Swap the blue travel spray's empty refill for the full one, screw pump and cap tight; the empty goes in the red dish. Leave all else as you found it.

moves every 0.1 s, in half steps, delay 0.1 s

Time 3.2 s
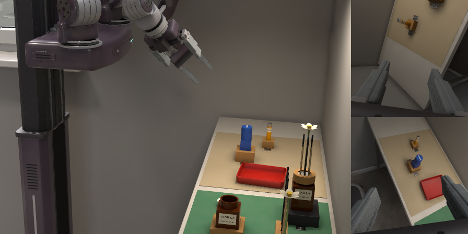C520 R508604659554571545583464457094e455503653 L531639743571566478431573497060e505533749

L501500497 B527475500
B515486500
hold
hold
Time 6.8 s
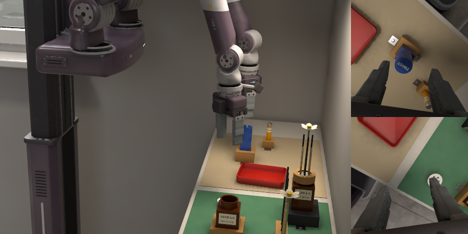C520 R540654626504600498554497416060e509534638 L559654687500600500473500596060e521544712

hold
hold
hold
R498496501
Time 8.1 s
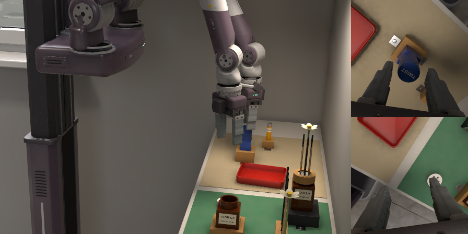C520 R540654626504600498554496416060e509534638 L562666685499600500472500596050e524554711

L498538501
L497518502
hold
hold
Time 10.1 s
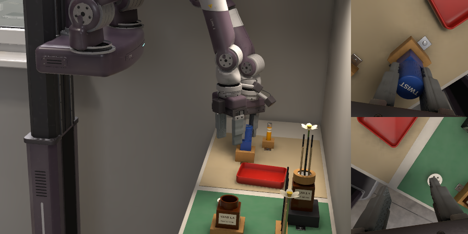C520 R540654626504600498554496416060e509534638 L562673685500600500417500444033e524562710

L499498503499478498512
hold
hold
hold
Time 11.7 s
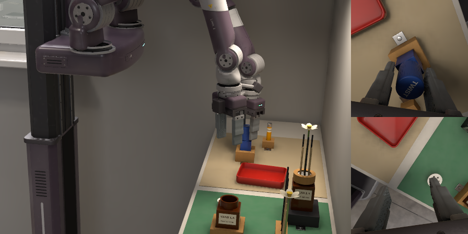C520 R540654626504600498554496416060e509534638 L562673685500600500436500577045e524562710

L498498501500602500500
L498498501498602501500
L498498501498602501500
L498498504500602500500
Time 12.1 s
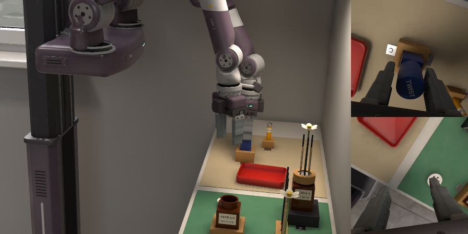C520 R540654626504600498554496416060e509534638 L562673685500600500517501598045e524562710

L498498504500602500500
L498498501500602500500
L498498501500602500500
L497498502500602500500
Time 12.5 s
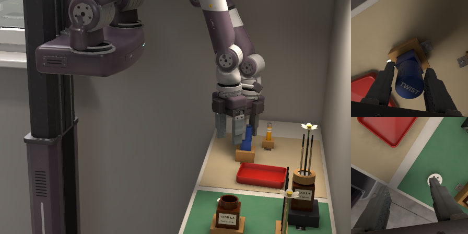C520 R540654626504600498554496416060e509534638 L562673685500600500581500559045e524562710

L498498504500602500500
L499498503500602500500
L499498503500602500500
L497498502500602500500
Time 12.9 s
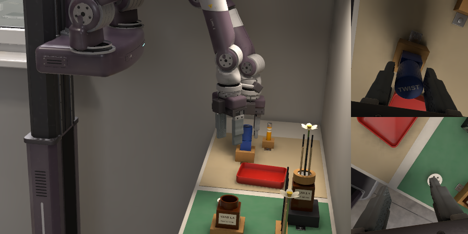C520 R540654626504600498554496416060e509534638 L562673685500600500599500486045e524563710

L497498502498596501500
L498498501500560500500
L499500503500520500500
hold
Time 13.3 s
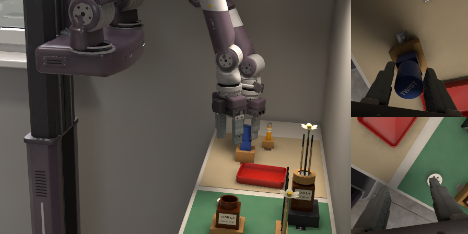C520 R540654626504600498554496416060e509534638 L562673685500600501576500436045e524563710

hold
L498496501499500498460
L498496501499500498460
L497498502500500500467
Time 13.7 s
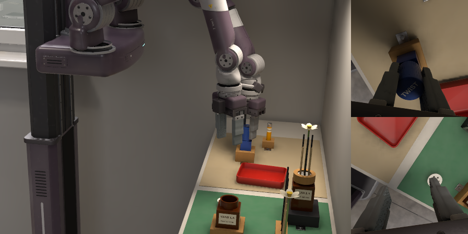C520 R540654626504600498554496416060e509534638 L562673685500600500576500435033e524563710

hold
L499498503500494500500
L499498503500458500500
L498498501500418500500
L497498502500400500500
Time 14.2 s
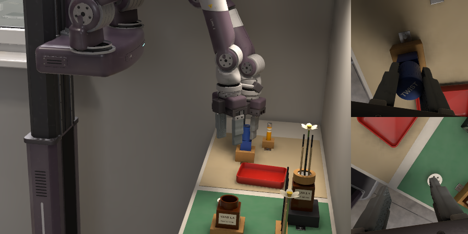C520 R540654626504600498554496416060e509534638 L562673685500600500584500446033e524563710

L498498501500398500500
L498498501500398500500
L498498501500398500500
L498498501500398500500
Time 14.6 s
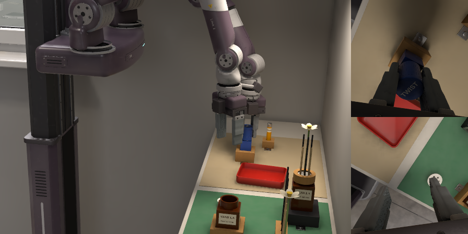C520 R540654627504600498554496416060e509534638 L562673685500600500596500528033e524563710

L498498501500398500500
L498498501500398500500
L498498501499398498500
L498498501499398498500
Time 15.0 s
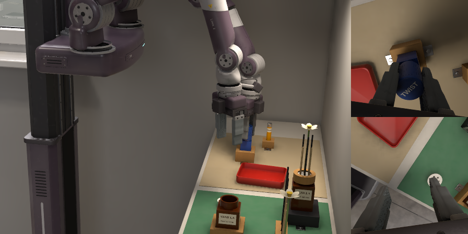C520 R540654627504600498554496416060e509534638 L562673685499600500549500587033e524563710

L498498501500398500500
L498498501500398500500
L498498501499398498500
L498498501499398498500
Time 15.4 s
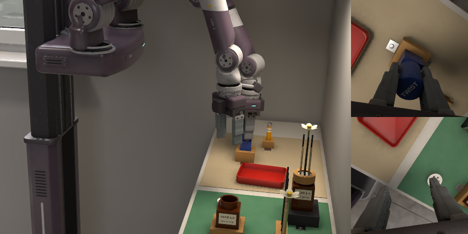C520 R540654626504600498554496416060e509534638 L562673685500600500475500597033e524563710

L499498503500398500500
L501498502500398500500
Re500502500 L498498501499398498500e505496497
L498498501501398497500
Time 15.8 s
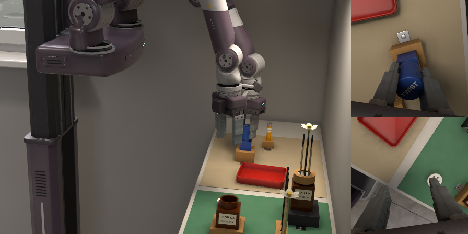C520 R540654626504600498554496416060e509534638 L562673685499600500415499552033e524563710

L498498501501398497500
L499498503500398500500
L499498503499398498500
L499498503501398497500
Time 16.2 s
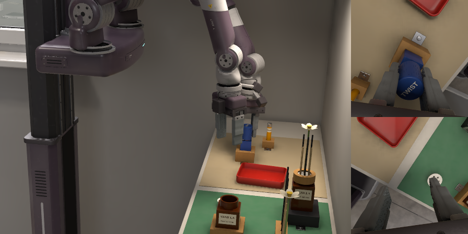C520 R540654626504600498554496416060e508534638 L562672685500600500401500487033e525562710

L498496501502404499500
L498488501500440500500
L499478503
L499472503
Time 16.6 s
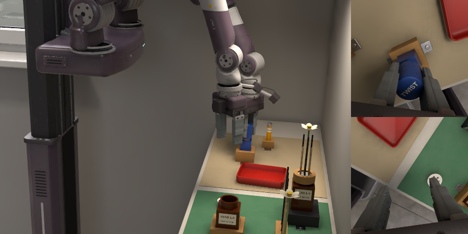C520 R540654626504600498554496416060e508534638 L562671685500600500429500430033e524561710

L497474502500500500500
L497482502
hold
hold
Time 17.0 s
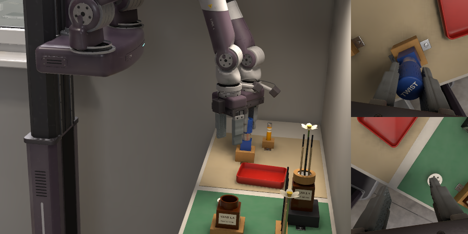C520 R540654626504600498554496416060e508534638 L562667685500600500429500430033e524557710

hold
L499472503
L498448508500498500500
L495454537500492500500
R497498507499502498500 L492478569501488502500
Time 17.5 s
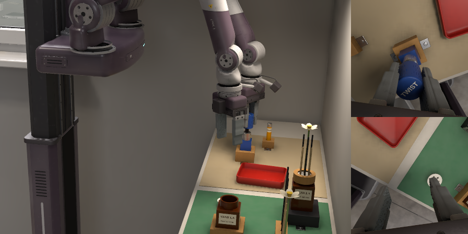C520 R540654626504600498554496416060e508534638 L562663685501600500429500430033e523552711

R505498523 L493500593501482502500
R516500542501504497500 L493518607500478500500
R526502569501506494500 L493524614500476500500
R532502589502508492500 L493524614500474500500
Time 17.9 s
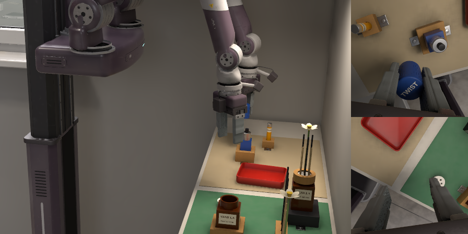C520 R542654631505600498552496415060e509534641 L561661703500600500439500421033e525546721

R535502599503510493500 L492526613502472499500
R536504600503512493500 L492530605502474499500
R535504601505512492500 L493550581502480499500
R534504600506512494500 L495570551503486501500
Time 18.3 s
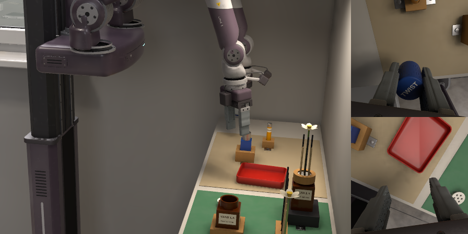C520 R549655651510599498545494411060e513536654 L560667727500600499456499410033e530547735

R534504597507512496500 L496570524
R535506594506510498500 L497558507
R530510588504504507500 L497532499499500498500
R523514576500498514500
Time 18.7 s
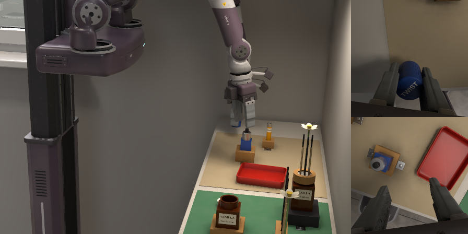C520 R557657672513599500537496407060e515539668 L559681734499600501461500408033e534559739

R515512557499494517500
R509508537500494514500
R505504518500496507500 L499498498
hold
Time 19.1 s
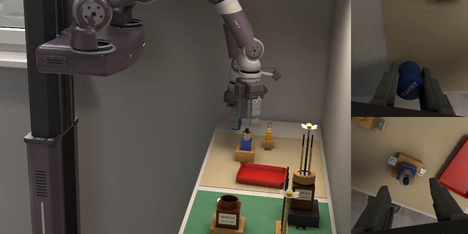C520 R561659684502600500540499408060e517548676 L559682735500600500461500408033e534560739

hold
hold
hold
hold
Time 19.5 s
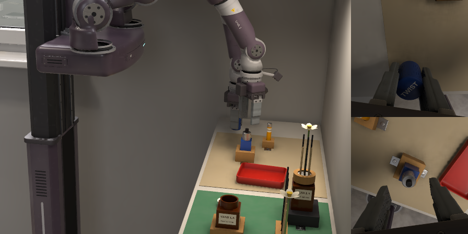C520 R562660685500600500541500409060e518549676 L559682734500600500461500408033e534560739

R498500497 L496498498
hold
hold
hold
R494516499 L499506498
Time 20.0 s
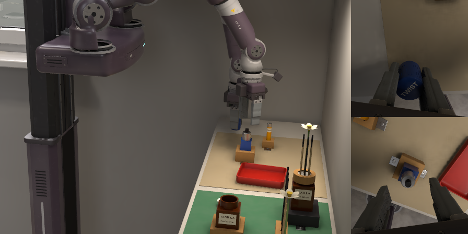C520 R562660685500600500541500409060e518549676 L559682734500600500461500408033e534560739

R491536501500498500484 L499516498
R491548501 L499526498
R494552499 L497532499
R497542499 L497526499
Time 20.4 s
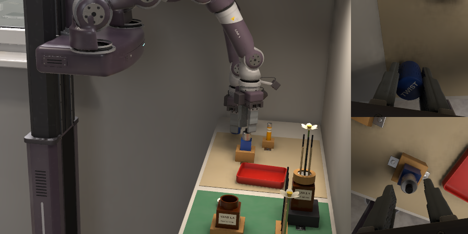C520 R561668685500600500542500409044e519554676 L559687734500600500461500408033e534564739

R497528499 L500514500
R497514499 L497504499
hold
L497498499
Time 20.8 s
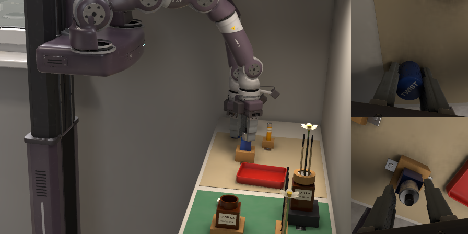C520 R561674685500600500542500409044e520561677 L559690734500600500461500408033e535567739

R497496499500500500460 L499498498502500499527
R497498499500500500460
R499498498500500500464 L497498499500500500500
hold
